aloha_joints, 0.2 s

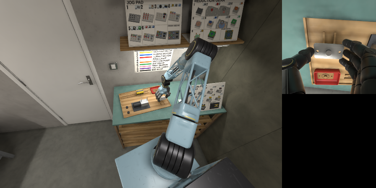R joints 50 59 20 98 -36 29 -88, 611 -386 964, 0 1 -100, 16 99 1, 80, tips 0 -53 176, 30 44 178, 0 50 178, -30 43 178. Torso joints 767. Camera 11 169 1916, 59 -29 -75, -44 -90 0
[0.879, 1.037, 0.354, 1.717, -0.630, 0.507, -1.533, 0.53, 0.000, -0.053, 0.176, 0.030, 0.044, 0.178, 0.000, 0.050, 0.178, -0.030, 0.043, 0.178, 0.767]

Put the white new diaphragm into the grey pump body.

[0.893, 0.951, 0.394, 1.758, -0.597, 0.563, -1.540, 0.43, 0.000, -0.047, 0.176, 0.030, 0.040, 0.178, 0.000, 0.047, 0.178, -0.030, 0.040, 0.178, 0.767]
